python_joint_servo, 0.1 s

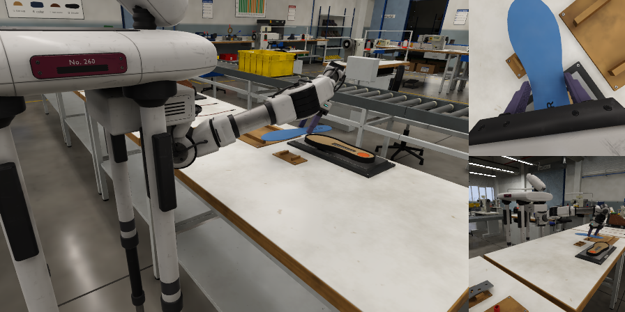R joints 34 110 -96 64 129 -108 57, 789 17 951, -36 15 -92, 41 91 -1, 64. Torso joints 519. Base. Camera -129 -740 1320, 56 73 -39, 80 -60 2
arm.servo_j([0.598, 1.919, -1.669, 1.110, 2.256, -1.879, 0.996])
arm.gripper.move(0.064)
torso.move(0.519)
base.move(0.000, 0.000, 0.000)

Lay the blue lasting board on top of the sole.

arm.servo_j([0.661, 1.880, -1.667, 1.042, 2.302, -1.807, 1.243])
arm.gripper.move(0.054)
